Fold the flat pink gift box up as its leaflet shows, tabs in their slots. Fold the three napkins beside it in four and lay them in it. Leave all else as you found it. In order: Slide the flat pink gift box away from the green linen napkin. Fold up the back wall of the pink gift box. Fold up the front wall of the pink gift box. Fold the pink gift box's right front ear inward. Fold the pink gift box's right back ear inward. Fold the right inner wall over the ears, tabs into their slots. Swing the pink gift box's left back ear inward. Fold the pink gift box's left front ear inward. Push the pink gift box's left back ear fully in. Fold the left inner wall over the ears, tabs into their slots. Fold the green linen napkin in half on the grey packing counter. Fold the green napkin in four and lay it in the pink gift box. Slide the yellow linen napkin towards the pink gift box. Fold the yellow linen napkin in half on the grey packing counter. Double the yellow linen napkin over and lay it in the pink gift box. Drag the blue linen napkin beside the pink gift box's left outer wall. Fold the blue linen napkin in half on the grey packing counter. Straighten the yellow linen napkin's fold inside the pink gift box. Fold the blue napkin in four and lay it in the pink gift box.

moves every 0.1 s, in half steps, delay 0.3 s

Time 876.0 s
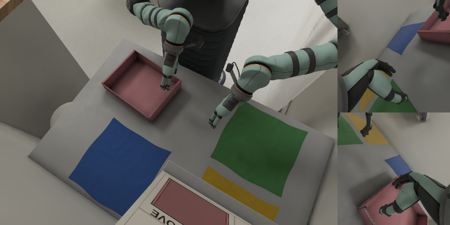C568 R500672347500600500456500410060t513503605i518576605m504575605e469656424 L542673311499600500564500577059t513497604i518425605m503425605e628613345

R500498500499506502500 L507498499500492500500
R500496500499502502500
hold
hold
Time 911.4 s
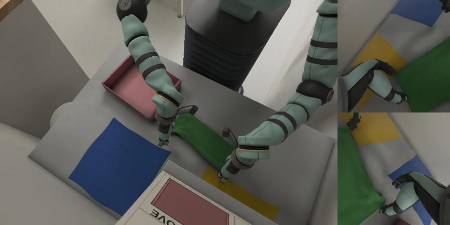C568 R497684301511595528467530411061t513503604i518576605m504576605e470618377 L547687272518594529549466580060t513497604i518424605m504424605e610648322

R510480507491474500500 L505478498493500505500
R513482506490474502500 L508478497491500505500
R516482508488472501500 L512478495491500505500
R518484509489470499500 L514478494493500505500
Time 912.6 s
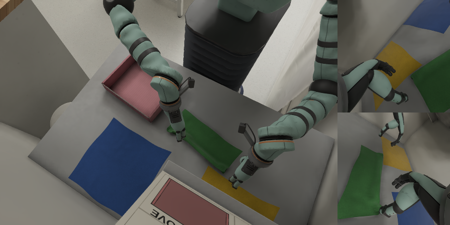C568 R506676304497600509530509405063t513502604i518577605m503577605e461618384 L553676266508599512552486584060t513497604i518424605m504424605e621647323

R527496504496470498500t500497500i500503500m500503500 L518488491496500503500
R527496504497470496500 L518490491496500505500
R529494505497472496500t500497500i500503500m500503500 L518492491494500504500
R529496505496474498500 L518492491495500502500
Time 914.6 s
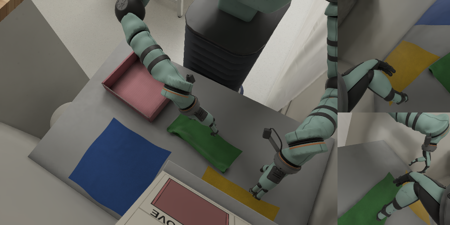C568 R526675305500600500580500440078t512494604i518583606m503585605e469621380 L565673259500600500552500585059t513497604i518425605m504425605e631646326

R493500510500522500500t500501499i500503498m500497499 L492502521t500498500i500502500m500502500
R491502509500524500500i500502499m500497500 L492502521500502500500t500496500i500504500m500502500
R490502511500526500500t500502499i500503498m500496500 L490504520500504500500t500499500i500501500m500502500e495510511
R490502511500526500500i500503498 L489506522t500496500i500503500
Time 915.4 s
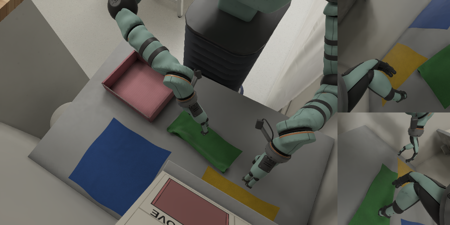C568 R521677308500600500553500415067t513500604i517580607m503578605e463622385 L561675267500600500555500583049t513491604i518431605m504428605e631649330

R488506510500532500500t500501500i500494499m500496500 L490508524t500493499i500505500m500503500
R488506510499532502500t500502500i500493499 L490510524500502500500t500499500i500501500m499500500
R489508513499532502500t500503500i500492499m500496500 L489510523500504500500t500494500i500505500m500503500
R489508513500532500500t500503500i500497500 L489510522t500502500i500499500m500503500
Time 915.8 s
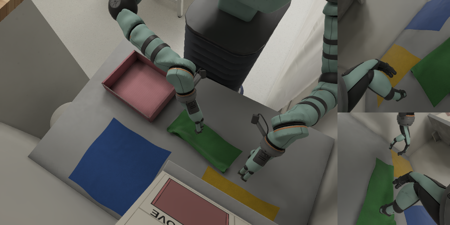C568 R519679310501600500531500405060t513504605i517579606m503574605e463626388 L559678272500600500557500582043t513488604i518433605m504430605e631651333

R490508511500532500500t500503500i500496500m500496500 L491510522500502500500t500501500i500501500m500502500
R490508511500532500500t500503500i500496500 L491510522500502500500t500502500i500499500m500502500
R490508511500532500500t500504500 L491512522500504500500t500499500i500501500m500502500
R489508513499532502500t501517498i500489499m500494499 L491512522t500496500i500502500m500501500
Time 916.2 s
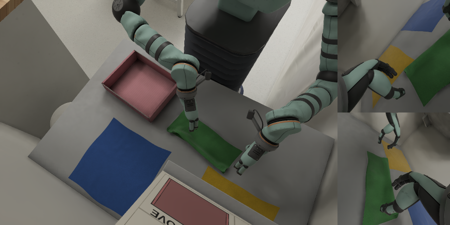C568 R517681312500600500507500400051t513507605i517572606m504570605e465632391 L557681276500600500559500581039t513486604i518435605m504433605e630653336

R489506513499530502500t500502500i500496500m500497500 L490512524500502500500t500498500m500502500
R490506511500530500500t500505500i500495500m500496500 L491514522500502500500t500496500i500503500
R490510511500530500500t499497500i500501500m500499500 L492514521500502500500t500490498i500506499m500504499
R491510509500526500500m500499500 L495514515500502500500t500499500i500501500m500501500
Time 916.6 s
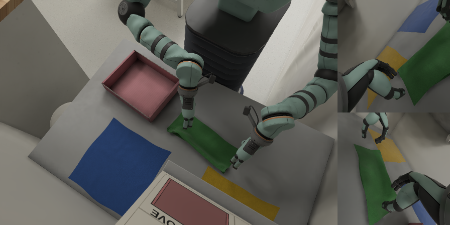C568 R514683314500600500483500401034t513518604i517564605m504565605e468637393 L555684281500600500561500580036t513484604i518437605m503435605e630654338

R494510508500526500500t500499500i501500500 L495514511499504502500t500503500i500498500m500501500
R496512509500524500500i500499500m500499500e520514501 L496514507i500497501
R496514505499522502500t500501500m500498500e518510500 L500514504500500500500
R498516504499520502500t500505500i500498500m500499500e521512499 L501512503
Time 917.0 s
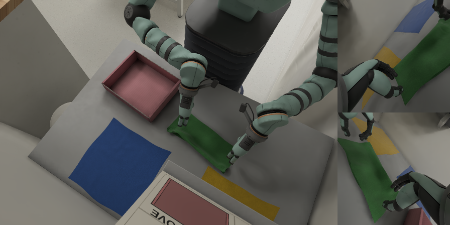C568 R512686316501600500462501408036t513515604i518564605m504564605e473642395 L554688284500600500562500578030t513481604i518439605m504437605e630656341

R500518504500516500500t500501500i500499500 L499512502
R498522504500512500500 L499512502
R499524502500508500500 L499512502
R501520503500504500500 L501512503
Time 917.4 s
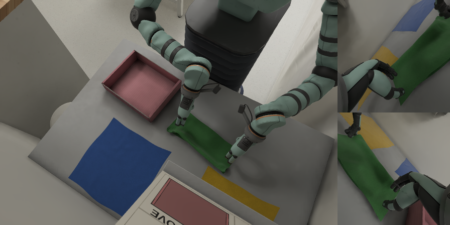C568 R512690316500600500448500414032t513518604i518562605m504563605e477644395 L554692284500600500562500578034t513484604i518437606m504437605e630656342

R501514503 L501510503
R499508502 L499506502
R499504502 L499504502
hold
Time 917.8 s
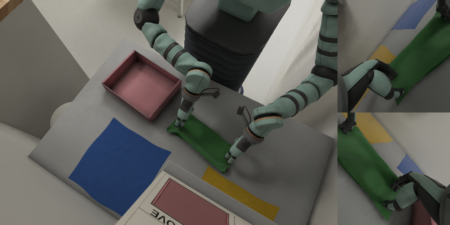C568 R512695316500600500445500417033t513516604i518562605m504563605e479646395 L554695284500600500562500578034t513484604i518437606m504437605e630656342

hold
Rt500501500 Lt500499500i500501499
Rt501507499i500496500m500498500 Lt500493499i500505499m500502500
Rt501513498i500492499m500496500 Lt501487498i500509498m500504499
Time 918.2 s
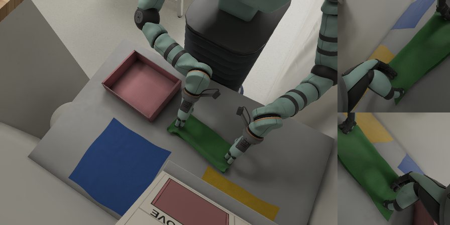C568 R512696316500600500445500417033t513517604i518562605m504563605e479646395 L554696284500600500562500578034t513484604i518438605m504438605e630657343

Rt501516496i500490498m500495499 Lt501484497i500510498m500505499
Rt501514497i500491498m500494499 Lt501488497i500509498m500504499
Ri500493498m500495499 Lt501492498i500506499m500504500
Rt500505499i500495499m500496500 Lt500494499i499505500m500504500
Rt500504499i500496499m500496500 Lm500504500
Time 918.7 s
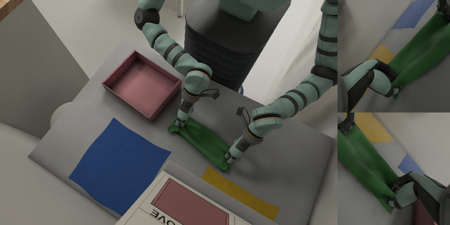C568 R512696316500600500445500416011t514531601i518553604m504558604e479646395 L554696284500600500562500578012t514470602i518448603m504442604e630657343

Rt500504499i500497500 Lt500495499i500505499m500504500
Rt500504499i500496500m500497500 Lt500494498i500507498m500504500
R499498502t500505498i500495499m500497499
Rm500496499 Lt501493498i500507498m500503500
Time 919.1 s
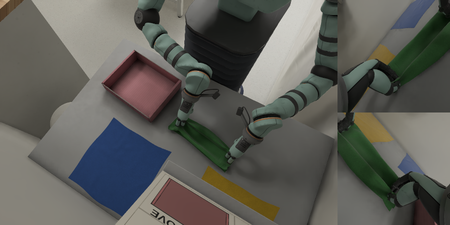C568 R512696316500600500445500416003t514535601i518549603m504553604e479646395 L554696284500600500562500578006t514467602i517449604m504447604e630657343

Rt500506498i499495498 Li500508498
Lt501493498m500502500
Rt500507498m500497500 Lt501493498i499507498m500502500
Ri500494499 Li499508498
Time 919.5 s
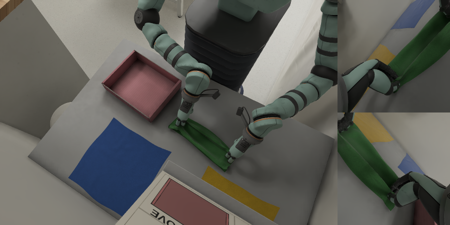C568 R512696316500600500445500416002t514535601i518548603m504551603e479646395 L554696284500600500562500578002t513465601i518451604m504450604e630657343

Lt501492497m500503499
Rt500507497i500493498m500497499
Rt500508497i500493497 Li499509497m500503499
Rm500497499
Lt502491497m500503499
hold
Lm500503499
hold
L501498503t502490497
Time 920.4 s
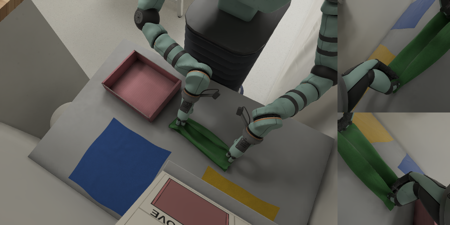C568 R512696316500600500445500416000t514535602i518548604m503549604e479646395 L554696284500600500562500578000t512465602i517453605m503452604e630657343

R499494502 L501494503i500509497
R499488502 L501488503m500504499
R499482502 L500482500t502490496i500510496
R499476502 L498476499i500511496
R497472501 L497472501t502489496m501504499
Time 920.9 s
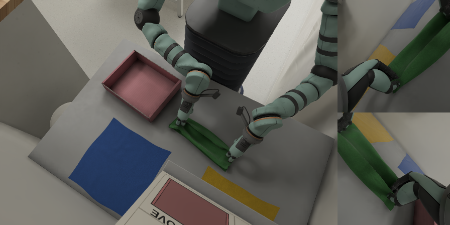C568 R512695316500600500445500416000t514536602i518548604m503548604e479646395 L554695284500600500562500578000t512465603i517452605m503452604e630657342

R496470500 L498468499
R495466497e493490492 L495464496
R495462496e492488489 L494462495
R494462495e495490491 L494462495t501488495
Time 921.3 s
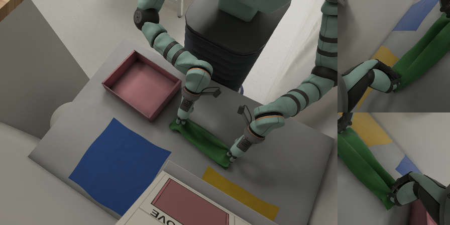C568 R512690316500600500445500416000t514536602i518548604m503548604e478645395 L553691284500600500562500578000t513465603i518453605m504454604e630656341

R495462493e498490490 L494462495i498511495m500504498
R494462495e498490490 L495460493
R494462495e498490490 L496462494
R495462496e498492490 L495462496
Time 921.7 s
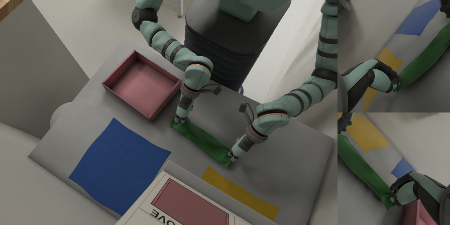C568 R511683314500600500445500416000t514536602i518548604m503548604e477643393 L552683282500600500562500578000t513464603i519453605m504454604e628655337

R496464498e498492490 L495464497
R496470500 L496470498
R497476501 L498474499
R499486502 L499484502
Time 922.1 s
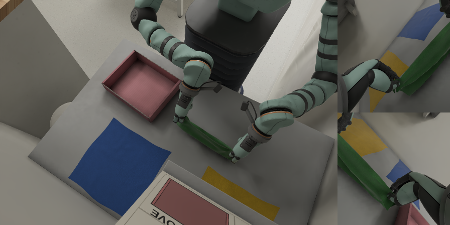C568 R510675312500600500445500416000t514536602i518548604m503548604e477641391 L551675280500600500562500578000t513464603i517453605m504455604e626653334

hold
L501496503
hold
hold
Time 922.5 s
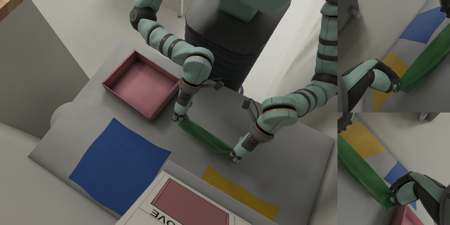C568 R509671312500600500445500416000t514536602i518548604m503548604e477640390 L551671280500600500562500578000t513464603i517453605m504455604e626653332

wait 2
R499502502503500499500 L500502504504500497500
R499510502506500496500 L500510504507498495500
R499512502508500493500 L502512505507498495500
R500514504508500493500t500509497 L502512505507498495500
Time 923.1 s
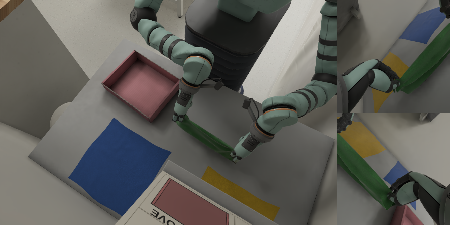C568 R509672312500600501445501417000t514536602i518548604m503548604e477640390 L551672280501600501562499578000t513464603i517453605m504455604e626653332

R500514504510500494500 L504512506508496493500
R500512504512500493500i499492498 L505510509509496491500
R501510507511500492500 L505510512511498492500
R504510511511500492500m500497499 L507510512512500490500
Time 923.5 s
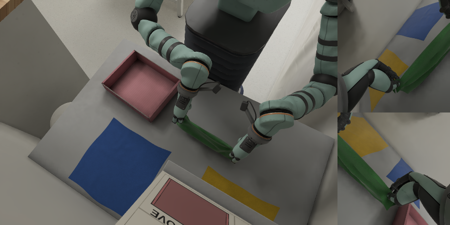C568 R509676312505600508445510417000t514536602i518548604m503548604e478640390 L552675281505600507560491579000t513464603i517453605m504455604e624653331

R508510515513500491500t500510496 L508510515512500490500
R509508518513500491500i499491496 L510510516513500491500
R511508519513500491500 L511508519514500489500
R512508521516500490500 L511508519514500489500
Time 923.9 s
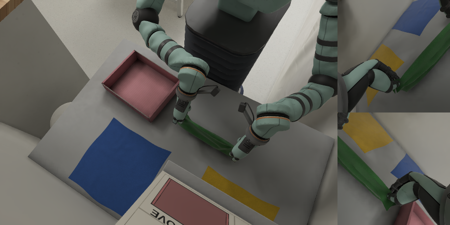C568 R511678314512598518446521418000t514535603i518548605m503548604e479641389 L553678284512598516558480579000t513464603i517453605m504455604e623653331

R512508521516500490500i500491497 L513508520514500489500
R512506521514500489500 L512506521515500487500
R512506521514500489500 L512506521515500487500
R512508521516500490500m501497499 L512506521514500489500
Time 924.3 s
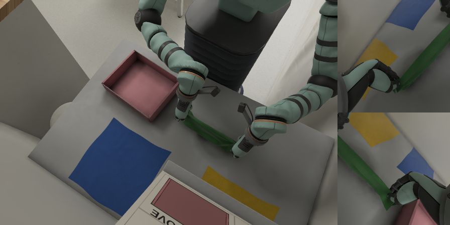C568 R514681319519594529448535422000t514535603i517548605m503548604e481642389 L556681288520594527556467576000t513464603i517453605m504455604e622652330

R513508524515500492500 L514506522514500489500
R513508524512500493500 L515508523513500491500e496502503
R509510518508500493500m500497499 L511510519511500492500
R504512511507500495500 L505512512507500495500
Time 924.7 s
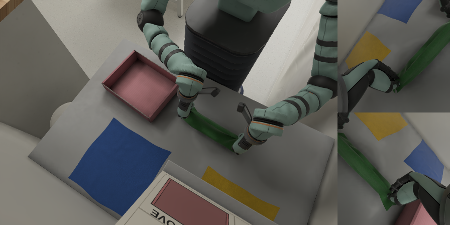C568 R517683323526588540451547427000t514535603i518547605m504548604e483643390 L559683293528588537553453571000t513464603i517453605m504455604e621652329

R500518504 L502518505504500497500
R498524499 L498524499
R496524498497500501500 L495524496
R495522497 L495522496497500501500
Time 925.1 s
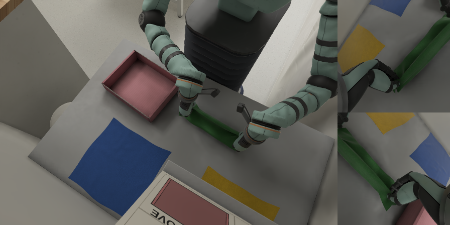C568 R518687326529585544453553429000t514535603i518547605m504547604e484644390 L561686295532585543551447568000t513464603i517453605m504455604e621652330

R493520496496500503500 L495520496495500502500
R495516496494500504500 L497518496494500504500
R500512504491500505500 L501512503493500505500
R505506513490500506500 L505504512490500506500
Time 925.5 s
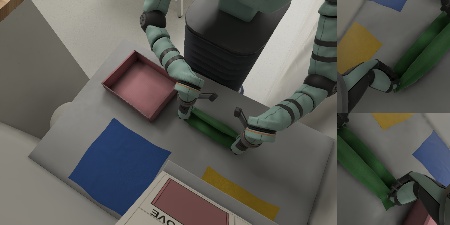C568 R517692324528586543453552428000t514535603i518547605m504547604e485645391 L560692294531586542551448569000t513464603i517453605m504455604e620654331

R509500518490500506500t500511496 L511500519489500508500
R512498521490500506500m500497499 L512498521489500508500
R510498520490500506500 L513496520490500506500
R509498518490500506500 L512498517490500506500
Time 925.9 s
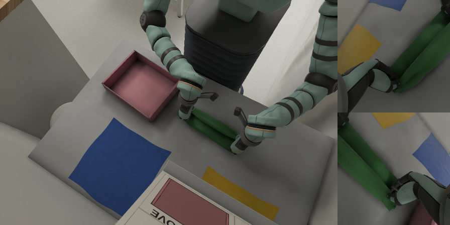C568 R518695326525589537451545425000t514535603i518547605m504547604e484647394 L561695295527589536553455572000t513464603i517453605m504455604e624655335

R508498515490500506500t500511495i499490496m500496499 L508498515492500507500
R507496512493500505500 L506496514493500505500
R505496509 L505496509
R502498505498500499500
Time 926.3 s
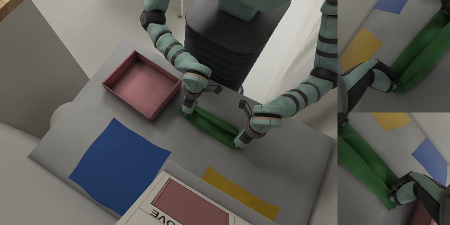C568 R520695329520593530449536422000t514535603i518548605m504547604e484650398 L563695298522593529556464575000t513464603i517453605m504455604e629656341

hold
hold
hold
hold
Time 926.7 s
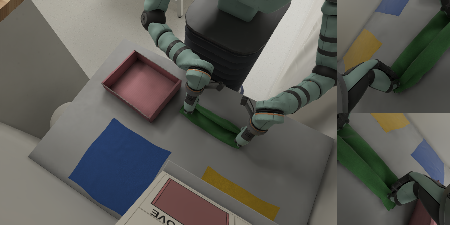C568 R521695330519594528448534421000t514535603i517547605m503547604e484650399 L564695299521594528556466575000t513464603i517453605m504455604e630656342

R500490504500498500500e494494495 L501492503
R500486504500496500500 L502486505
R502486505500494500500 L504484506
R503486508500492500500 L505486509
R505488512 L505488512
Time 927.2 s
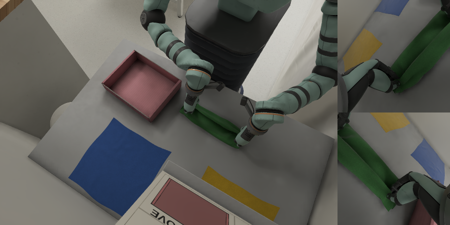C568 R521694330519594529449534421000t514535603i517547605m503547604e483650398 L564694299521594528556466575000t513464603i517453605m504455604e631656342

R508490515 L507492512
R509492518503500499500 L510494516501500498500
R511496519 L511494519
R511498519501500498500 L511496519503500499500e506504514
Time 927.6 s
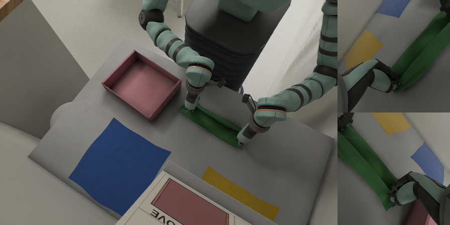C568 R522692331518594529452534419000t514535603i517547605m503547604e483650399 L565692301521594528556466575000t513464603i517453605m504455604e632656343

R511500519503500499500 L511500519503500499500
R509502518503500499500 L511502519504500497500
R509502518501500498500 L510502516
R508504515501500498500 L508504515
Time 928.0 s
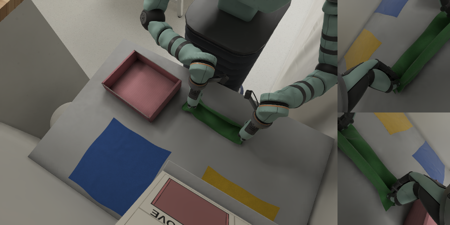C568 R524691335518593531453536420000t514535603i517547605m503547604e484652401 L567691305521593529556464575000t513464603i517453605m504455604e634656346

R506506514 L506504514
R506504514 L507504512
R504502511 L506502510
R502500505
